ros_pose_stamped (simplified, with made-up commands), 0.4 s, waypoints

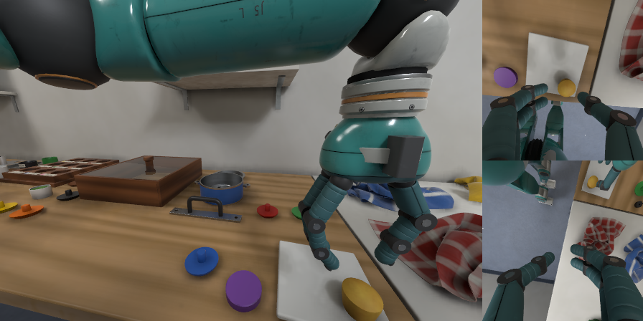R 290 -296 283, -1 0 -100, 97 24 -1, 24, tips 0 -21 145, 12 20 146, -12 20 147. L 373 -89 85, 0 -4 -100, 6 -100 4, 45, tips 0 32 146, 12 -30 146, -12 -30 147. Base. Head 9 14. Camera 200 15 229, 96 16 -25, 16 -99 0
right_pose: {position: {x: 0.2896, y: -0.2962, z: 0.2826}, orientation: {x: -0.615, y: -0.789, z: 0.003, w: 0.001}}
right_gripper: {position: 0.0237}
right_thumb: {thumb_x: 0.0000, thumb_y: -0.0209, thumb_z: 0.1451}
right_index: {index_x: 0.0115, index_y: 0.0198, index_z: 0.1463}
right_middle: {middle_x: -0.0115, middle_y: 0.0199, middle_z: 0.1465}
left_pose: {position: {x: 0.3729, y: -0.0889, z: 0.0852}, orientation: {x: 0.999, y: 0.029, z: -0.002, w: 0.018}}
left_gripper: {position: 0.0448}
left_thumb: {thumb_x: 0.0000, thumb_y: 0.0316, thumb_z: 0.1456}
left_index: {index_x: 0.0115, index_y: -0.0302, index_z: 0.1465}
left_middle: {middle_x: -0.0115, middle_y: -0.0304, middle_z: 0.1467}
base: {forward: 0.0000, left: 0.0000, turn_left: 0.000}
head: {pan: 0.164, tilt: 0.249}

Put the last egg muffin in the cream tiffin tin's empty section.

right_pose: {position: {x: 0.2896, y: -0.2959, z: 0.2827}, orientation: {x: -0.615, y: -0.789, z: 0.003, w: 0.001}}
right_gripper: {position: 0.0242}
right_thumb: {thumb_x: 0.0000, thumb_y: -0.0206, thumb_z: 0.1450}
right_index: {index_x: 0.0115, index_y: 0.0207, index_z: 0.1467}
right_middle: {middle_x: -0.0115, middle_y: 0.0202, middle_z: 0.1466}
left_pose: {position: {x: 0.3747, y: -0.0953, z: 0.0819}, orientation: {x: 0.999, y: 0.037, z: 0.003, w: 0.021}}
left_gripper: {position: 0.0462}
left_thumb: {thumb_x: 0.0000, thumb_y: 0.0323, thumb_z: 0.1458}
left_index: {index_x: 0.0115, index_y: -0.0312, index_z: 0.1466}
left_middle: {middle_x: -0.0115, middle_y: -0.0314, middle_z: 0.1468}
base: {forward: 0.0000, left: -0.0001, turn_left: 0.000}
